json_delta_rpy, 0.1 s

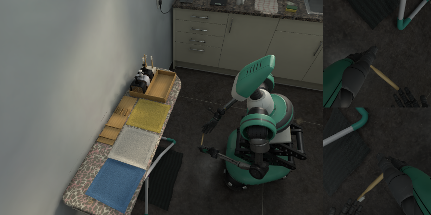R 426 -65 330, 11 97 -24, 41 -26 -87, 30, tips 56 104 74, 27 144 97, 4 153 102, -18 145 97, -40 123 85. L 418 40 332, 12 -96 -24, -42 -26 87, 27, tips 55 -104 75, 26 -139 102, 4 -152 104, -18 -145 97, -40 -123 85. Base. Camera 438 1015 1903, 23 -61 -76, -95 -30 -5

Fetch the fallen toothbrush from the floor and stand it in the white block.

{"right": {"position": {"x": 4.3, "y": -0.4, "z": 7.5}, "rotation": {"roll": 0.0, "pitch": -0.8, "yaw": 0.1}, "grip": 0.27}, "left": {"position": {"x": 4.2, "y": 0.0, "z": 7.6}, "rotation": {"roll": 0.1, "pitch": -1.0, "yaw": 0.2}, "grip": 0.26, "middle": {"middle_x": 0.4, "middle_y": -1.3, "middle_z": -1.4}}}
